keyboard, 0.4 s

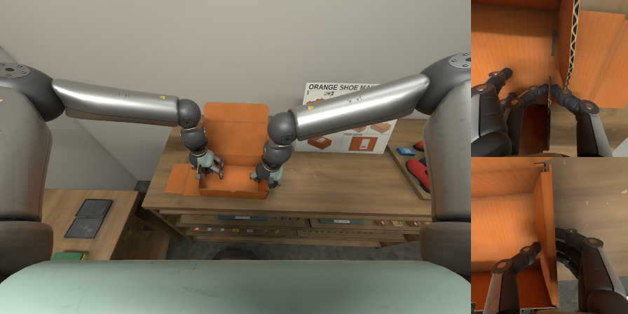R 116 560 305, 1 99 14, 100 0 -5, 18, tips 0 -22 143, 23 14 145, 0 14 145, -23 14 145. L -125 575 358, 1 100 5, -100 1 5, 0, tips 0 10 143, 23 -67 147, 0 -7 145, -23 -65 147. Base. Head 0 53. Camera 594, 0 80 60, 100 0 0

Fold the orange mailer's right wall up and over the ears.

R> f6 x15
